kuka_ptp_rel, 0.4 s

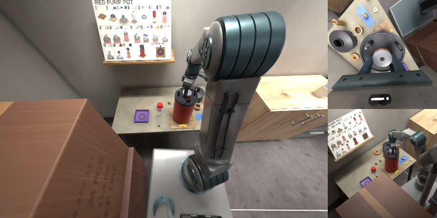R joints -21 16 -21 112 7 53 113, 496 23 1013, 0 0 -100, -89 45 0, 55. Torso joints 511. Base. Head 2 54. Camera -4 153 1512, 58 2 -81, 4 -100 0

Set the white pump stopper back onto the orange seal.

PTP_REL {A1 -5.49, A2 0.73, A3 -6.48, A4 0.10, A5 2.53, A6 -0.03, A7 36.17}
GRIP(69.8)
